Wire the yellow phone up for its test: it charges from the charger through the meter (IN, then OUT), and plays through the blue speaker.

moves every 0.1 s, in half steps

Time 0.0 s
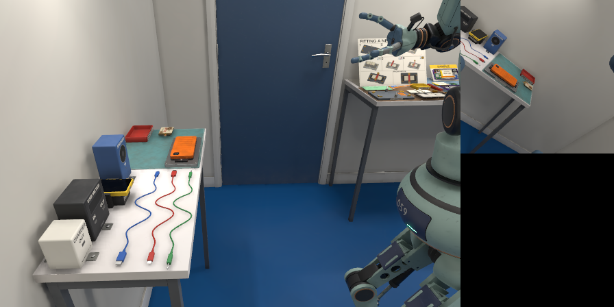C528 R603534493400507498496480598142t500418647i571541647m429541647e639471438

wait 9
R498500499t500501500i499500500m501500500
R487504497500492497500t500512500i490494500m510494500
R474508494499484492500
R461512491500476487500t500510499i491495499m509495499
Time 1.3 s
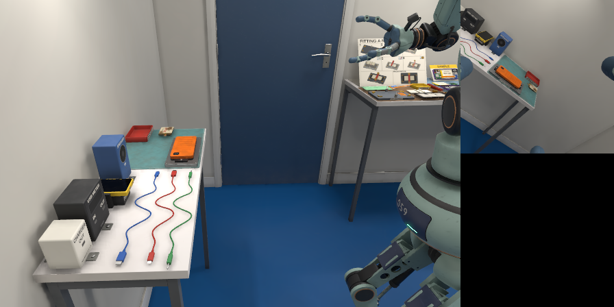C528 R600535493401510492490481598128t500428647i562536647m438536647e638471439

R447516486500470484500t500507499i491495499m509495499
R435520481499464482500t500506500i490495500m510495500
R428522475502460478500t500505500i490494500m510494500
R426522471505458478500t500506500i489494500m511494500
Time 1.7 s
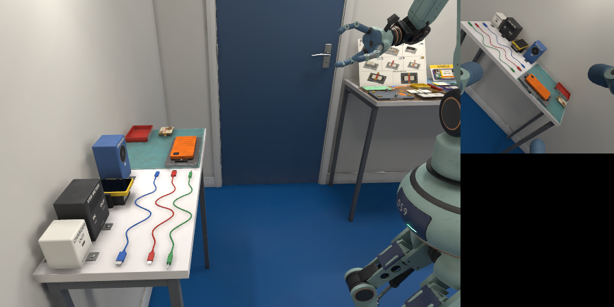C528 R587540488409523465461484591106t500436647i552530647m448530647e633472442

R428522468505458478500t500507500i490494500m510494500
R428522465506458479500t500508500i490494500m510494500
R425522463509458479500t500509500i490494495m510494495
R423520458514458480500t500509500i490494492m510494492
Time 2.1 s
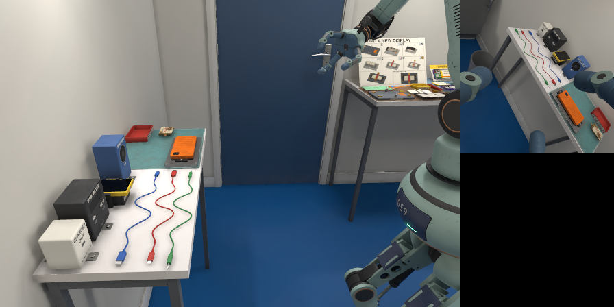C528 R571545480430539440432489572081t500445647i539523646m461523646e626474445

R426518455515460481500t500509500i488493487m512493487
R425518450517462483500t500511496i489494490m511494490
R425516447517462485500t500512492i490494494m510494494
R422514440520460488500t500512489i491495498m509495498
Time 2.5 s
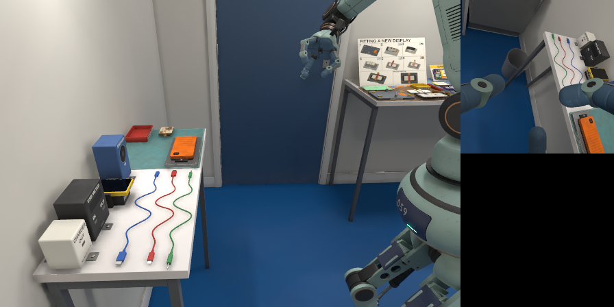C528 R556550469457555428412492547050t500459643i525515633m475515633e617477444

R421514436522460489500t500513490i489494500m511494500
R422510432522462492500t500510494i496497500m504497500
R419506422524462496500t500507497i496497500m504497500
R420504418524464499500t500505499i497498500m503498500
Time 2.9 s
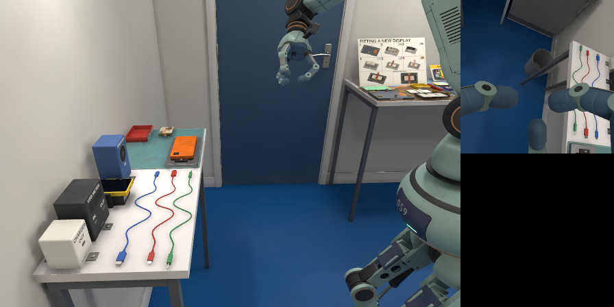C528 R539553454484570430402493516029t500473633i517510633m483510633e608480441

R421500410526464500500t500504500
R426498407525466504500t500504500
R433494402522470508500t500506500
R436490397521472509500t500506500
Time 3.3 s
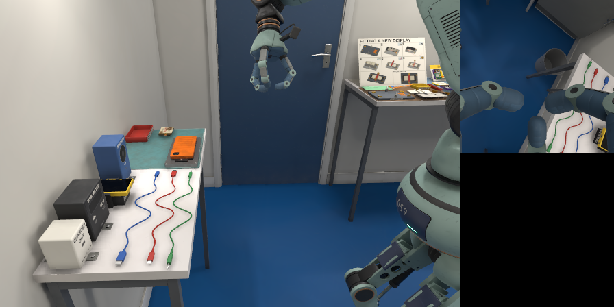C528 R522553434500582443401491488021t500478633i514508633m486508633e599482433

R442486397520472511500t500503500
R448484396518474512500t500502498i496498497m504498497
R452482394514476514500t500502500i500500499m500500499
R463482406512480514500i501501500m499501500
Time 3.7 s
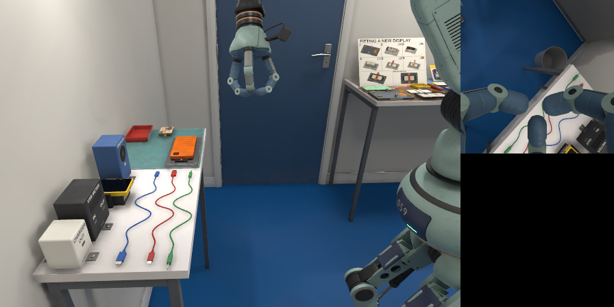C528 R510550411503590456407486466015t500483632i512507631m488507631e593485424

R473484419510484513500i502501501m498501501
R482486437508488509500
R486490453505490507500
R491492470501494506500
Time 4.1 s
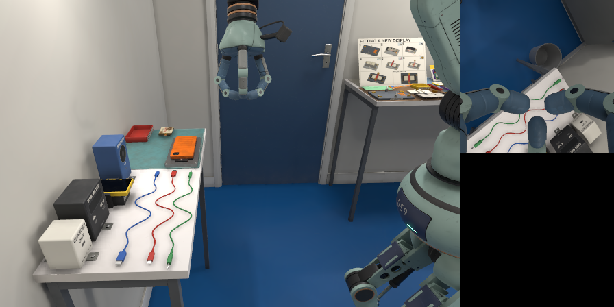C528 R505547397501593462412483455017t500484633i514508632m486508632e591486418

R495494481500496503500
R499496492
R500500497
hold
hold
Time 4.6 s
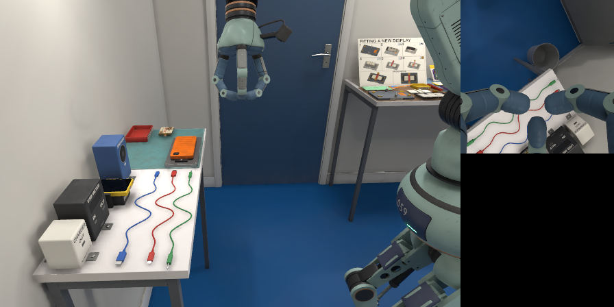C528 R504546394500593463413482454017t500484633i514508632m486508632e591486417

R500500500 B503501500
B512502500
B525504500
R493504499500500500500 B538507500
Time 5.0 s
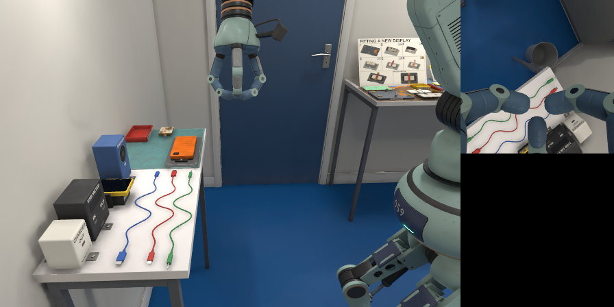C528 R500546393500593462413481454017t500484633i514508632m486508632e586486416

B548509500
B556511501
B560512501
R496502499 B560511500
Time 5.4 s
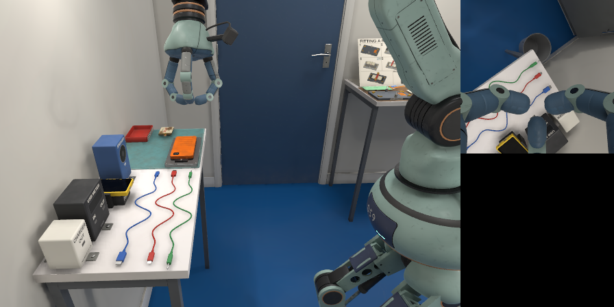C528 R476546387500593463413481454017t500484633i514508632m486508632e563486411

B559511500
B555510500
B547509500
B537507500
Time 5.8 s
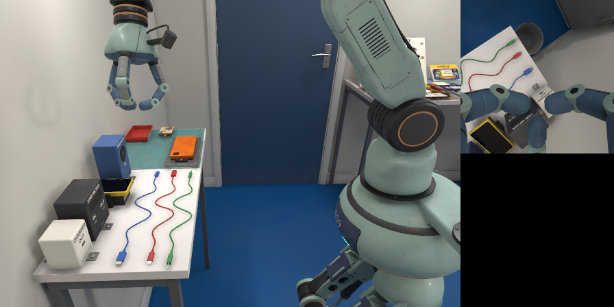C528 R452547382500593463413482453017t500484633i514508632m486508632e539486405

B524505500
B511502500
hold
hold
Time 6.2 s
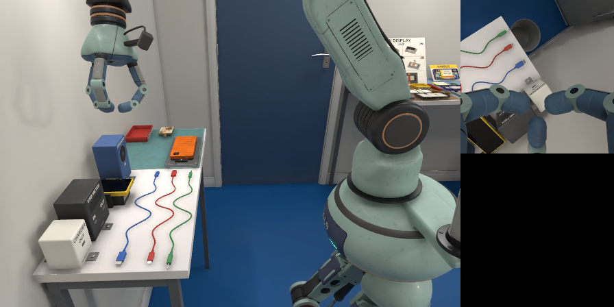C528 R445546380500593463413482453017t500484633i514508632m486508632e532486404

hold
hold
hold
hold
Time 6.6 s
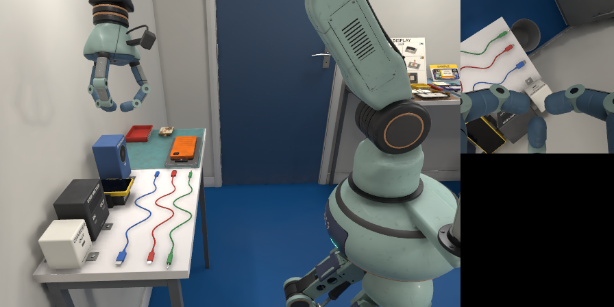C528 R446546380500593463413481453017t500484633i514508632m486508632e533486404

hold
R500502500
R500510500e500510500
R500520500e500524500
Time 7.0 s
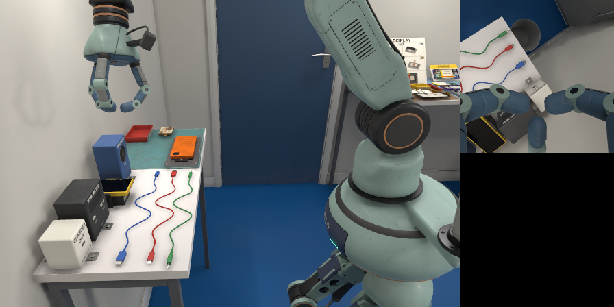C528 R446547380500593463413481453017t500484633i514508632m486508632e532487404

R503530500e500538500
R503536500e500546500
R500546500e500550500
R500554500e500548500
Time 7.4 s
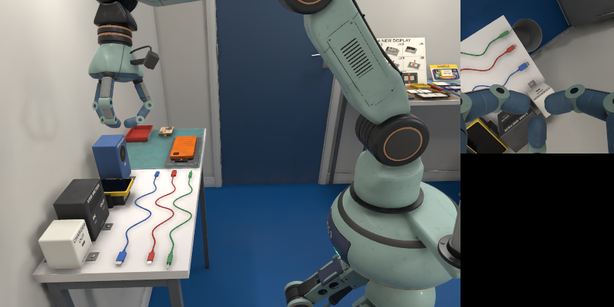C528 R446556380500593463413481453017t500484633i514508632m486508632e533496404

R500550500e500546500
R500542500e497544500
R498540499e497542500
R497540500e497540500
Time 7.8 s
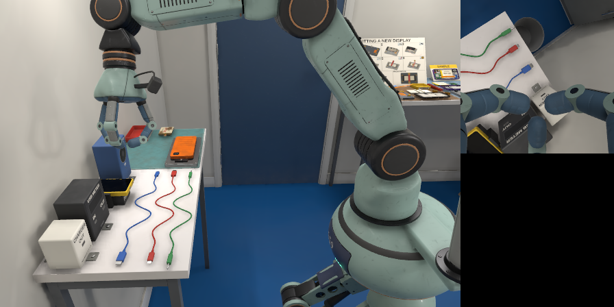C528 R446566380500593463413481453017t500484633i514508632m486508632e532506404

R499538502e497540500
R500540500e500542500
R500544500e498542499
R498546499e497542500
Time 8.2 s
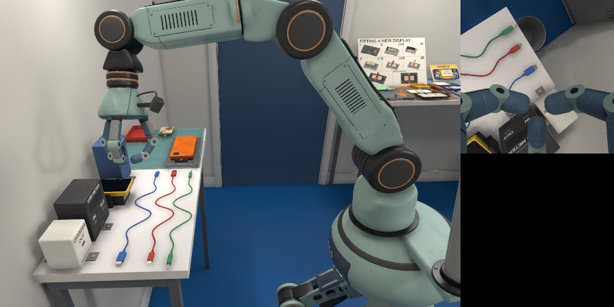C528 R446576380500593463413481453017t500484633i514508632m486508632e532515404

R498542499e497540500
R500540500e498540499
R500544500e498540499
R500544500e498540499
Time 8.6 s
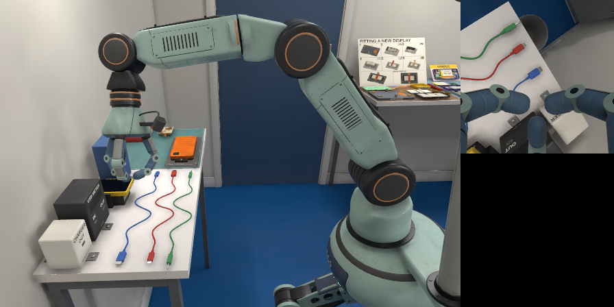C528 R446585380500593463413481453017t500484633i514508632m486508632e532524404

R500542500e498540499
R500538500e500540500
R500534500e500540500
R502526501e500538500
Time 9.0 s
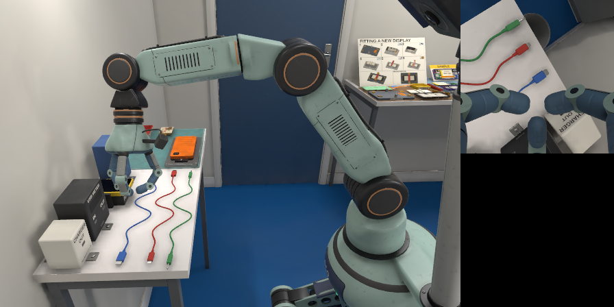C528 R446594380500593463413481453017t500484633i514508632m486508632e532533404

R502516501e500524500
Re500508500
R500500500
hold
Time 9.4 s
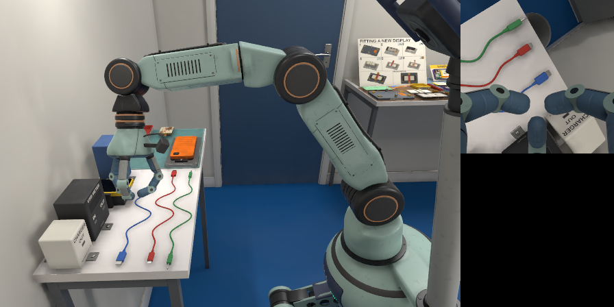C528 R446595380500593463413481453017t500484633i514508632m486508632e533536404

hold
R487514494
R475528490
R470552486
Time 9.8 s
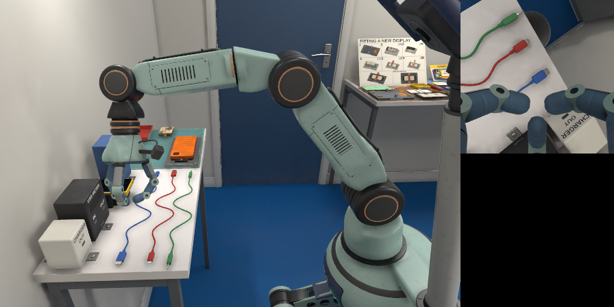C528 R442600379500593463413481453017t500484633i514508632m486508632e530538403

R474572487
R479582491
R482580493
R488566493
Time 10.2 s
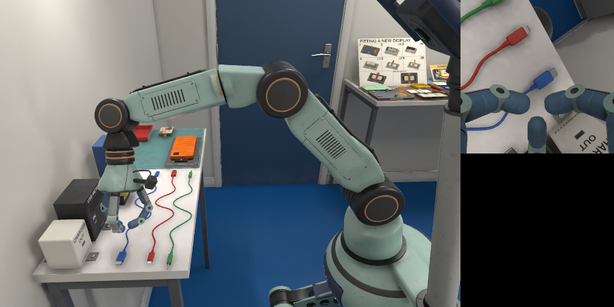C528 R438616377500593463414482453017t500484633i514508632m486508632e524543402

R492554494500502500500
R495534496
R496520499
R498510499
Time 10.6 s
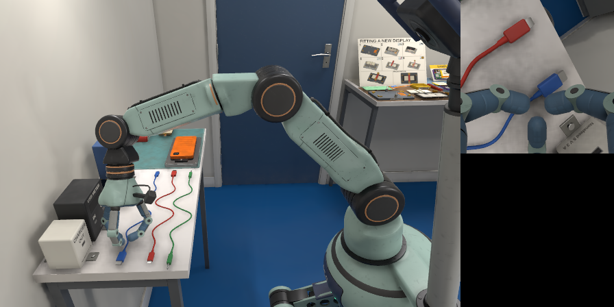C528 R437623376500593462413482454017t500484633i514508632m486508632e521545402

hold
hold
hold
R498506499
R501512496
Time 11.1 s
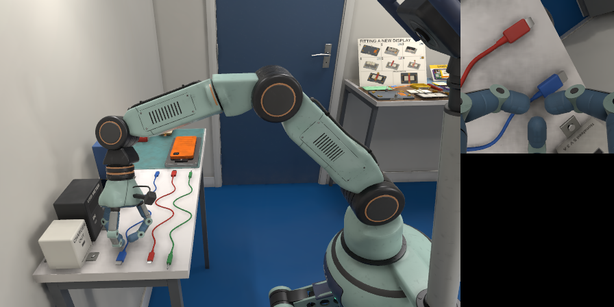C528 R437624376500593463413481454017t500484633i514508632m486508632e521545402

R501516493
R501518493
R501518493
R499512494
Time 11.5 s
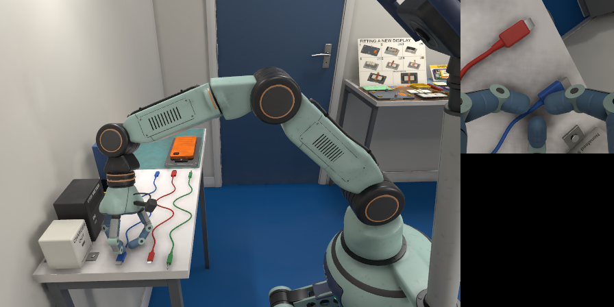C528 R437627374500593463413482454017t500484633i514508632m486508632e520546401

R500508497
hold
R500504500
Rt500499501
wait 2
R498506499t500504501i496498501m504498501
hold
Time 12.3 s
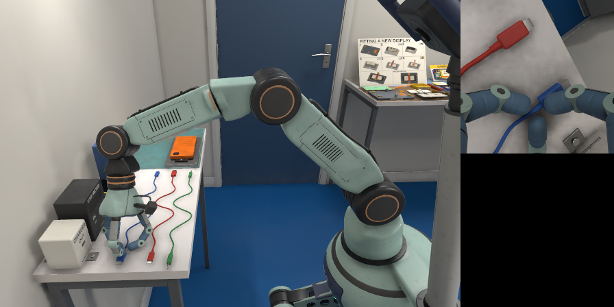C528 R437628374500593463413481454015t500485632i514508632m487508632e520546401

R501508498t500504500i496498500
R500512500t500505500i495498500m505497500
R499512502500500500500t500505500m505497500
R499514502t500504500i496498501m505497500
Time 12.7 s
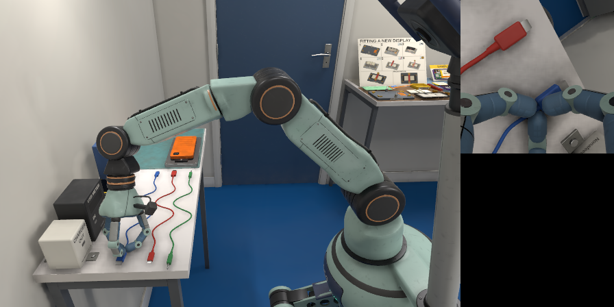C528 R437628374499593462413481454006t500491633i512507632m492505633e520546401

Rt500505500m505497499
Rt500506499m503498499
R500516500t500506499i497498502m501499499
Rt500503498i499499501m504496497
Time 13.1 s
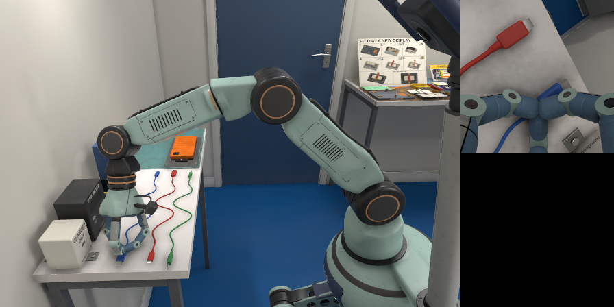C528 R437628374499593462413481454000t500494634i508505631m493506634e520546401

Rt500506495i496497498m509493493
Rt500509493i493495495m513491490
Ri492495495m513491490
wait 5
R501508498
R501500498
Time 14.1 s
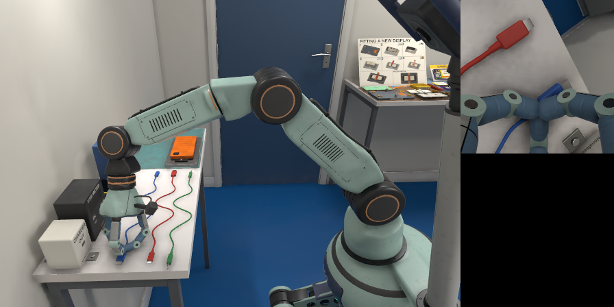C528 R437628374499593462413481454000t500494633i507505630m493506633e521546401

R498488499
R498476499t500509493
R500470500t500507495i495497496m510493492
R502470501t500505497i498498499m507494495
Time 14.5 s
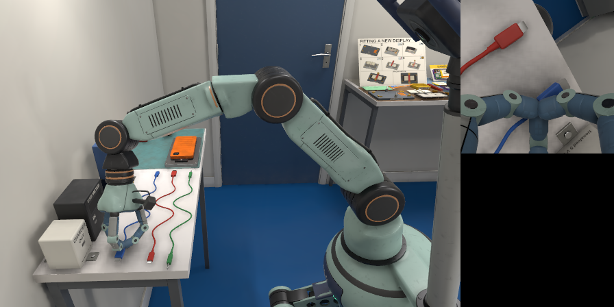C528 R437624374500593462413481454000t500494633i507505631m493506634e521545401

R500476500
R500484500t500505496i498498498
R500492500m508494494
hold
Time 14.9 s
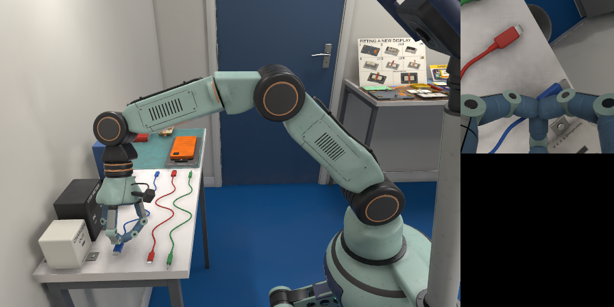C528 R437620374500593462413481454000t500494634i507504631m493506634e522544401

hold
hold
R509494505500508500500t500508494i494496496m512492491
R517486511500518500500t500512491i489494491m516489486
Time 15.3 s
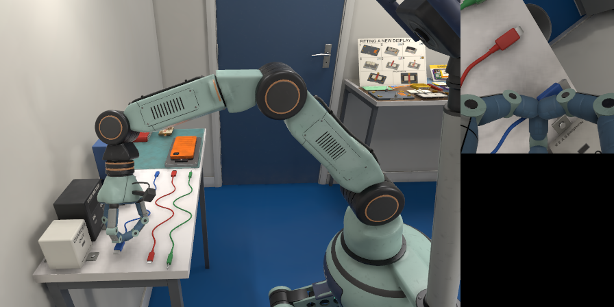C528 R438619375498593462411481458000t500494634i507504631m493505634e523543401

R522480518497530500500t500513490i488493490m517489485
R524480522496538499500
R526478526497546500500
R525480530497550500500
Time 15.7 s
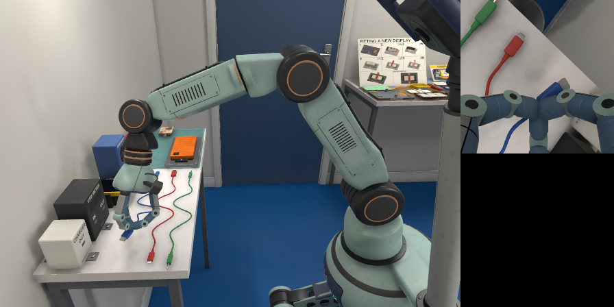C528 R443615379486592463403480487000t500495634i507505631m493506634e534535403

R519484533496552502500t500515488i486491487m520487481
R514490534496554502500t500517485i483490483m523485477
R511492534497554500500t500519483i481488480m525484473
R507494536497554500500t500521481i479487477m527483470
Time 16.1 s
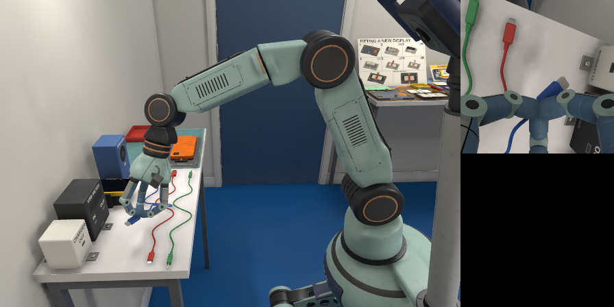C528 R446612387471591469406479528000t500495633i506505631m494505634e545528404

R502498535496552502500t500522478i477485473m528482465
R501502534497554503500t500523477i476485471m529481464
R499502533497552503500
R495504532497552503500i476485470
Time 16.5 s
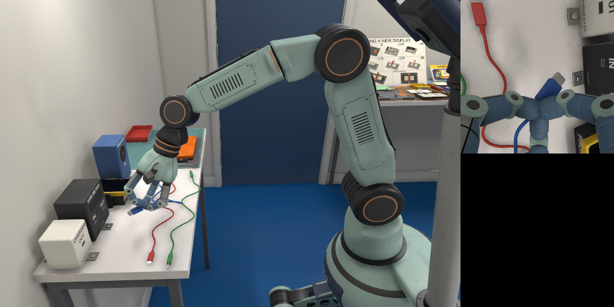C528 R445613395458589481425478563000t500496633i506505632m494506634e552525404

R488508531497554503500t500521480i477486474m528482468
R482510529499554504500i478486474
R471516523500548503500t500519483i480487478m525483473
R459522516499538502500t500519482m526483472
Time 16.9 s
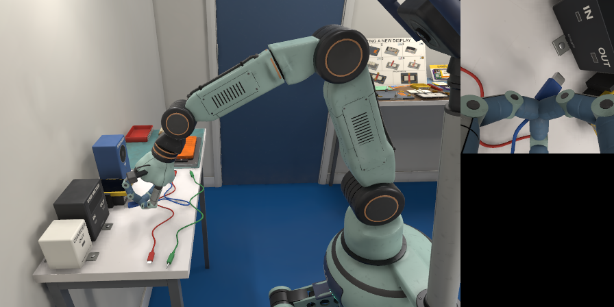C528 R440616401453588498454477586000t500496633i506505632m494506634e551526403

R453522511499528502500t500517485i483489482m523485477
R457516506502518501500t500513489i487491487m518487483
R468510502t500512490i488492489m517488485
R480506499
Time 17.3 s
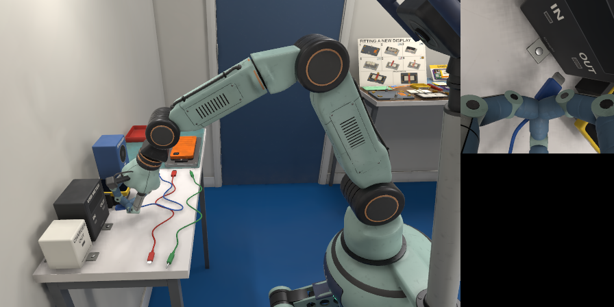C528 R432619403452588503464477590000t500495634i506504632m494506634e542530403

R492500501499500502500
R497500500
R500500500
hold
R500500500500502500500
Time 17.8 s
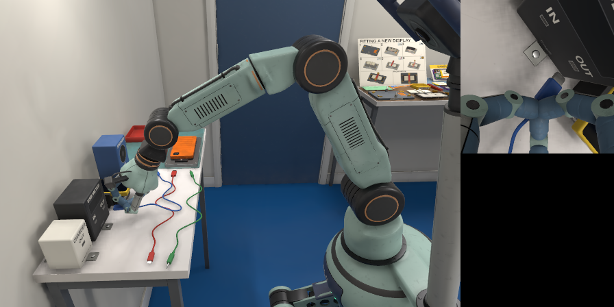C528 R431619403452587503464477590000t500495634i506504632m494506634e541530403

R496500499502506501500
R493500497500510503500
R488502496500512503500
R487502497500514503500
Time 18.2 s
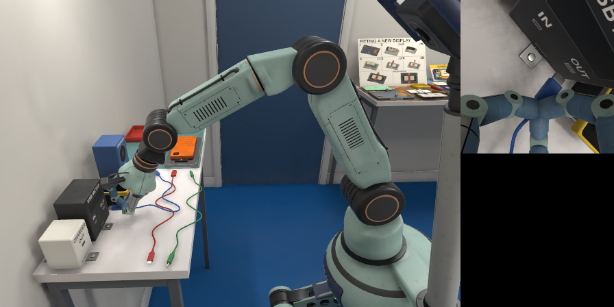C528 R429619402451587507470476592000t500495634i506504632m494506634e540531402

R490500497500512503500
R494498498502508501500
R498500499
hold
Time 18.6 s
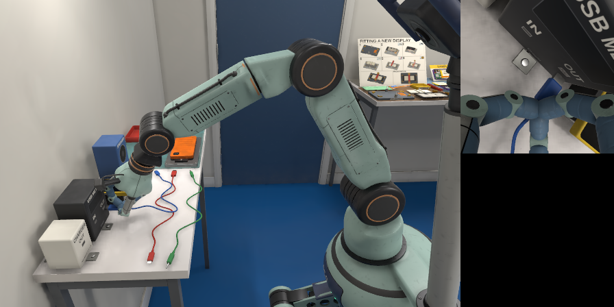C528 R428619402450586510477475594000t500495634i506504632m494506634e539532401

hold
hold
R499498502
R497498500
R494500501
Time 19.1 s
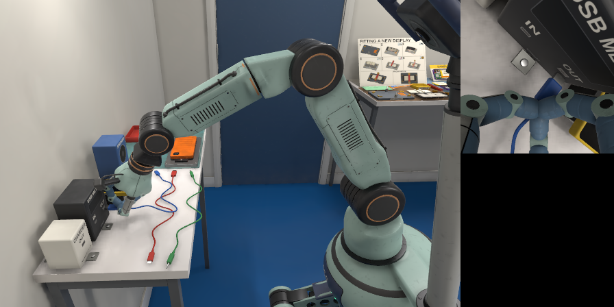C528 R427619402450586510476475594000t500495634i506504632m494506634e539532401

R494500501
R493500499
R493500499
R493500499
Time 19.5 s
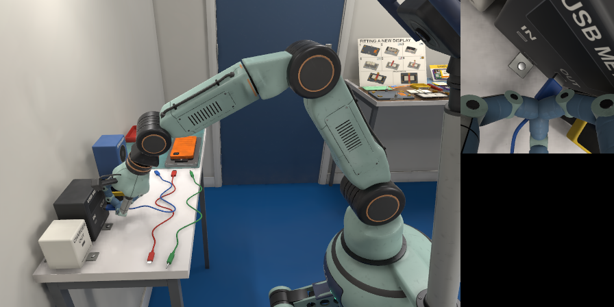C528 R426619402450586510476475594000t500495634i506504632m494506634e538533401

R492500501t500514489i487491487m519487483
Rt500516487i484490484m521486479
Rt500518484i482489480m524484475
Rt500520482i479487477m526483471
Rt500522479i477486473m528482467
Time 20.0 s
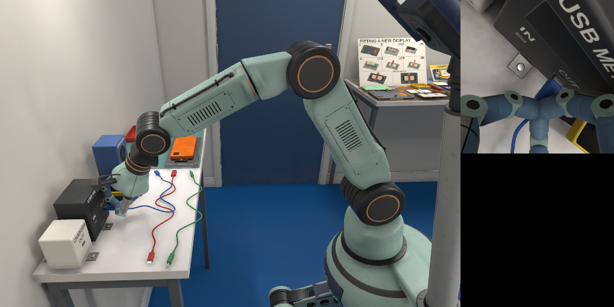C528 R426619402450586510476475594000t500496633i506504632m494506634e537533401

Rt500523477i475485470m529481463
R490502500500500503500
R486502499501500506500
R483502499502500507500
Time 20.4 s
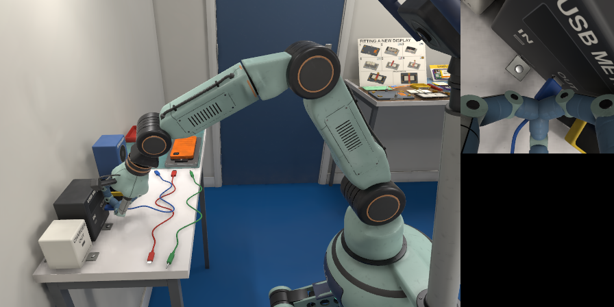C528 R425619402448585511477474594000t500496633i506504632m494505634e537533401

R480502499501500506500m529481464
R479504501502500504500
R477504500502500504500
R474504500
